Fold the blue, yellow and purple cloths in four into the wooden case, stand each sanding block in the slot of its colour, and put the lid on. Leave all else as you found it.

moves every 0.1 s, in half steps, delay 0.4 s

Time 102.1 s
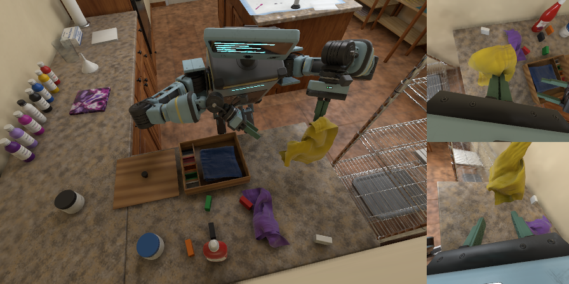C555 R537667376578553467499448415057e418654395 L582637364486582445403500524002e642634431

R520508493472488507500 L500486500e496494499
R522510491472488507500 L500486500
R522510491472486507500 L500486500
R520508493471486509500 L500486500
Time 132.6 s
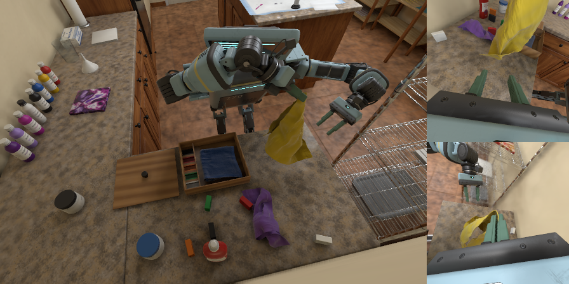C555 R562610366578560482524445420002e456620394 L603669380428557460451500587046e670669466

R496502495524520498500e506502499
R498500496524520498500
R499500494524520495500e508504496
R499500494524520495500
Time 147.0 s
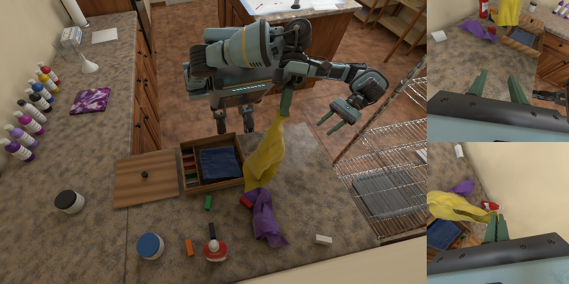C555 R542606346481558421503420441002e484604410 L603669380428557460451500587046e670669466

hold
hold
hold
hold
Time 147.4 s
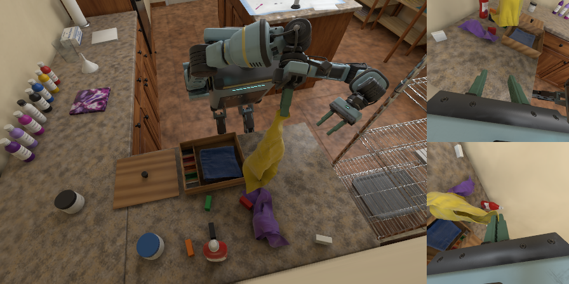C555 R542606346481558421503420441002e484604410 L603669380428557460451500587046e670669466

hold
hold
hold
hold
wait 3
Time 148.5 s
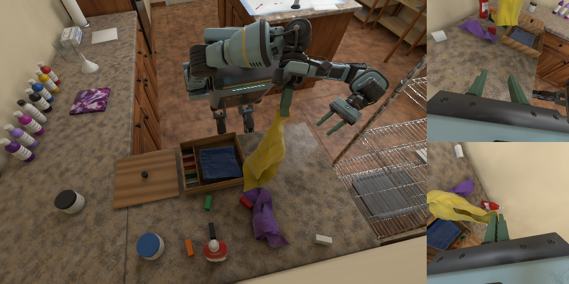C555 R542606346481558421503420441002e484604410 L603669380428557460451500587046e670669466

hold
L490498500497496500495
L477496501496488502500
R500500500 L464496501498482503500
L454494501496478505500
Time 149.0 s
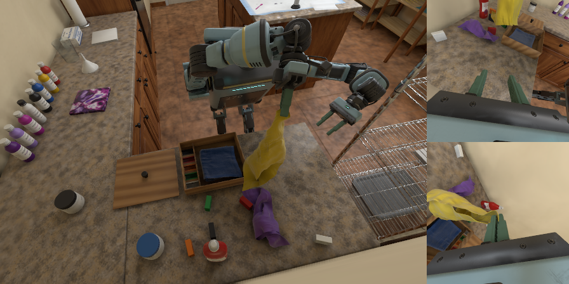C555 R542606346481558421503420441002e484604410 L603669380428557460451500587046e670669466

L450494503496476505500
L450494503496474505500
L450492503495474506500
L450492503495476506500e494484481
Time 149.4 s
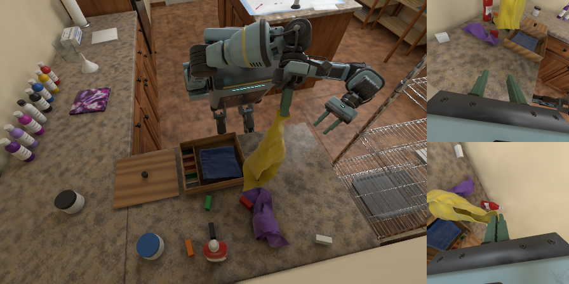C555 R542606346481558421503420441002e484604410 L598668380431556454444501583041e670669467

L450494500496476505500
L451496496495474504500
L452498492495474504500
L453496490495476504500
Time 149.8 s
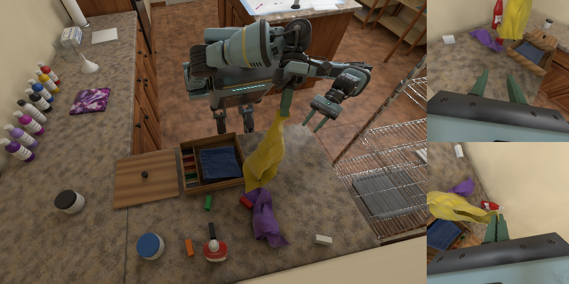C555 R542606346481558421503420441002e484604410 L587667380440551439429501571041e670667465

L454496485495478504500
L454498481495478504500
L455500479495478504500
L457500478493478502500
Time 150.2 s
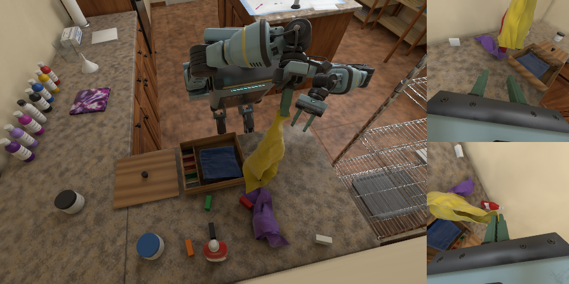C555 R542606346481558421503420441002e484605410 L576666380451547427417501556041e667664456

L457500478493478502500e439490428
L458498479493478502500e440490433
L465500484495482504500e445492447
L474500488496488502500
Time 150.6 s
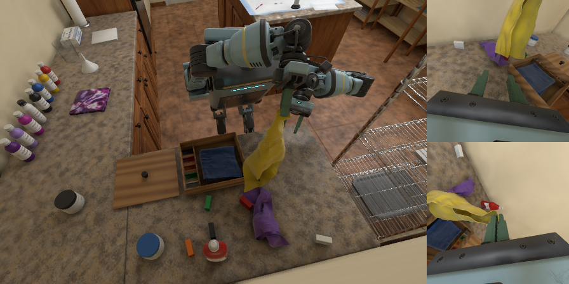C555 R542606346481558421503420441002e484604410 L566665376463543418409500541041e658664439

L488498493
L497500498500498500500
hold
hold
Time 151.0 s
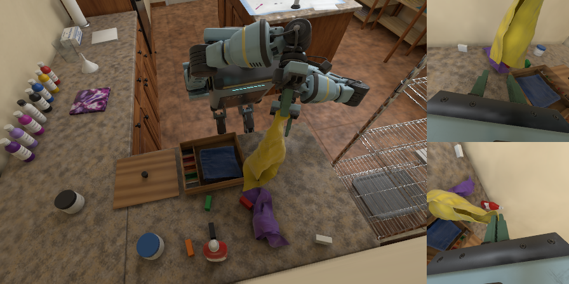C555 R542607346481558421503420441002e484604410 L557665371475538411404500527041e645662425

hold
hold
hold
hold
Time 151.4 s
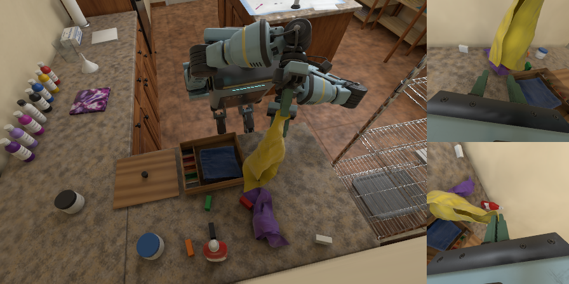C555 R542606346481558421503420441002e484604410 L555665370478537410403500524041e642662422

hold
hold
L499500494
L498500489497496500500
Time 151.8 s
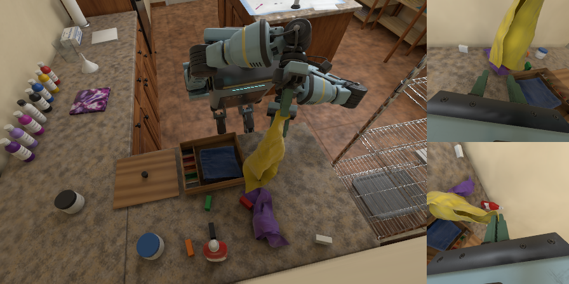C555 R542606346481558421503420441002e484604410 L555665370478537410403500524041e642662422

L496502482494494501500
L493502475494494501500
L493500472494492501500
L495500474494492501500
L495500474493492500500
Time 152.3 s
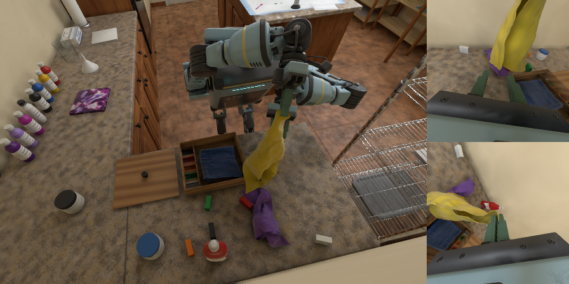C555 R542606346481558421503420441002e484604410 L555665369479536409402500522041e641662422

L495500474492492501500
L495502479494494501500
L497500483497496500500
hold
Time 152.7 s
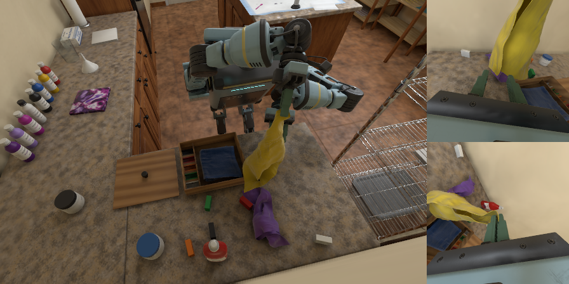C555 R542606346481558421503420441002e484604410 L554665363484531406401500516041e638663419

hold
hold
L505502494499498502460
L508502486e505498504
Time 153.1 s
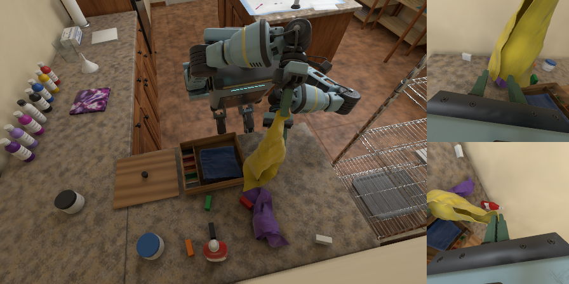C555 R542606346481558421503420441002e484604410 L553665358488528405401501512041e634665417

L506502489
hold
hold
hold
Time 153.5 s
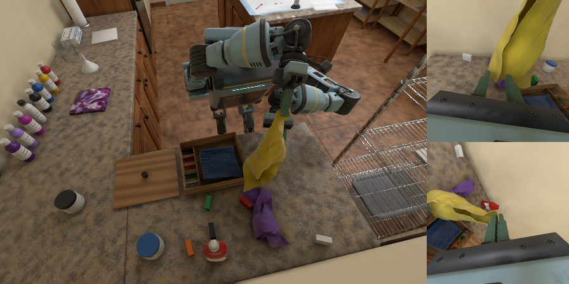C555 R542606346481558421503420441002e484604410 L554666357489527404401500511019e635665417

hold
hold
hold
hold
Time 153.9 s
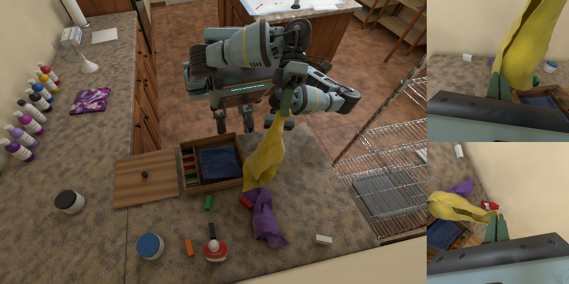C555 R542606346481558421503420441002e484604410 L554666357489527404401500512002e635665417

hold
hold
hold
hold
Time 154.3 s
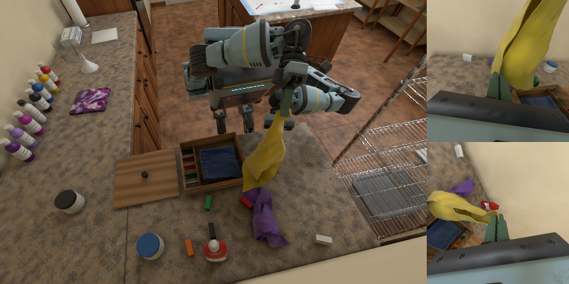C555 R542606346481558421503420441002e484604410 L554666357489527404401500512002e635665417

R503502500501498498500 L509498502501502498500
R506506499503496492500 L519494501504506498500
R507510500504494485500e483512483 L526490502507512498500
R510510500505492484500e479518475 L532486504508514499500
